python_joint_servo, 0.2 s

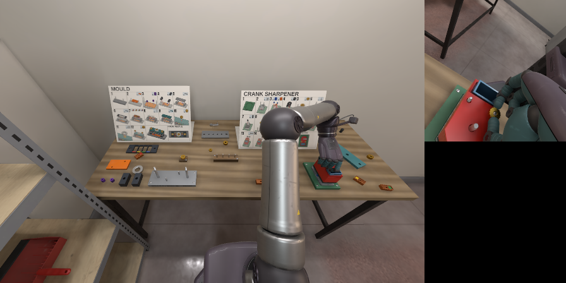R joints 4 52 -51 69 6 96 131, 425 -327 869, -3 -10 -99, -100 -1 3, 5, tips 17 32 107, 19 60 108, 7 44 65, -10 41 58, -21 40 53. Torso joints 528. Base. Head 0 45. Camera 24 153 1417, 71 0 -71, 0 -100 0
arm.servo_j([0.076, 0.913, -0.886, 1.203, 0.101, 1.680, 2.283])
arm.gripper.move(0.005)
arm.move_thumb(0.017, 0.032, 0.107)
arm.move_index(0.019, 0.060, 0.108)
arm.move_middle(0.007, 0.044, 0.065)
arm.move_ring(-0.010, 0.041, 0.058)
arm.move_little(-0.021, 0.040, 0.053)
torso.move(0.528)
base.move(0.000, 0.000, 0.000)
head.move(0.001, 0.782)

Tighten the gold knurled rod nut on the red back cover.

arm.servo_j([0.135, 0.947, -0.890, 1.130, 0.193, 1.783, 2.398])
arm.gripper.move(0.000)
arm.move_thumb(0.018, 0.039, 0.102)
arm.move_index(0.020, 0.051, 0.103)
arm.move_middle(0.007, 0.045, 0.064)
arm.move_ring(-0.010, 0.042, 0.056)
arm.move_little(-0.021, 0.040, 0.052)
